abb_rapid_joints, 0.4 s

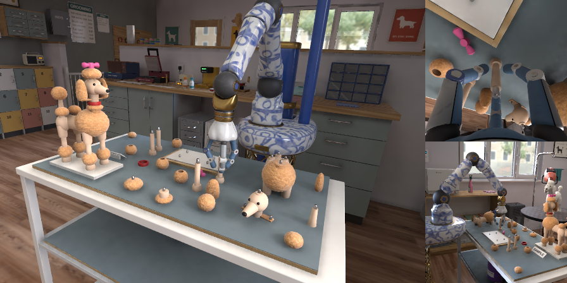R joints -6 34 -10 108 9 39 -99, 505 -15 69, 0 0 -100, 0 100 0, 30, tips 0 -24 147, 20 11 146, -20 11 146. Torso joints 512. Base. Camera 1176 278 385, -85 -42 -31, -45 89 5
MoveAbsJ [-6.0,34.1,-10.1,108.1,8.9,38.8,-99.4], vmax, fine, tool0;
g_MoveTo 30.4;
Set_thumb [0.0,-23.6,146.7];
Set_index [20.0,11.3,146.3];
Set_middle [-20.0,11.4,146.3];
Set_torso [511.9];
Set_base [0.0,0.0,0.0];

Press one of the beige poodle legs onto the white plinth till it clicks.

MoveAbsJ [-6.4,36.9,-10.6,108.4,10.9,35.7,-101.0], vmax, fine, tool0;
g_MoveTo 17.6;
Set_thumb [0.0,-15.4,146.8];
Set_index [14.1,8.3,146.4];
Set_middle [-14.1,8.3,146.4];
Set_base [-0.1,0.0,0.0];
